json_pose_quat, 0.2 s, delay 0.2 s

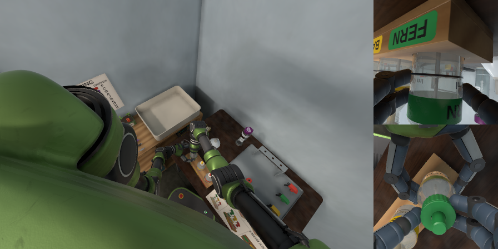R 398 155 142, 1 -1 -100, 95 31 1, 26, tips 0 -21 144, 12 23 146, -12 21 146. L 397 161 73, 27 -86 -42, 95 30 0, 48, tips 0 33 145, 12 -32 146, -12 -32 146. Base. Camera 92 36 1043, 45 26 -86, 50 -87 0
{"right": {"position": [0.398, 0.155, 0.142], "rotation": [0.007, 0.586, 0.810, 0.000], "gripper": 0.026, "thumb": [0.000, -0.021, 0.144], "index": [0.012, 0.023, 0.146], "middle": [-0.012, 0.021, 0.146]}, "left": {"position": [0.397, 0.161, 0.073], "rotation": [0.433, 0.496, 0.681, -0.319], "gripper": 0.048, "thumb": [0.000, 0.033, 0.145], "index": [0.012, -0.032, 0.146], "middle": [-0.012, -0.032, 0.146]}, "base": [0.000, 0.000, 0.000]}

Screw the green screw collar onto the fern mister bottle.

{"right": {"position": [0.398, 0.157, 0.143], "rotation": [0.001, 0.905, 0.425, 0.001], "gripper": 0.011, "thumb": [0.000, 0.004, 0.132], "index": [0.012, 0.000, 0.138], "middle": [-0.012, 0.000, 0.138]}, "left": {"position": [0.396, 0.161, 0.073], "rotation": [0.435, 0.497, 0.681, -0.317], "gripper": 0.033, "thumb": [0.000, 0.006, 0.137], "index": [0.012, -0.009, 0.140], "middle": [-0.012, -0.009, 0.140]}}
